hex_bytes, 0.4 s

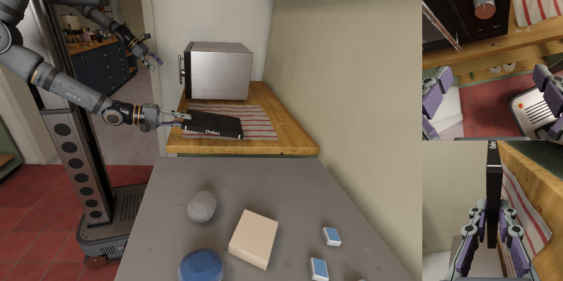R -81 318 656, 97 17 17, -16 99 -3, 15. L -277 247 1157, 73 68 -8, -17 7 -98, 106. Camera 1273, 1 52 85, 100 -3 0

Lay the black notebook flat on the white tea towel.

4C7854B6080980D7FBFE68007FB803800800800000
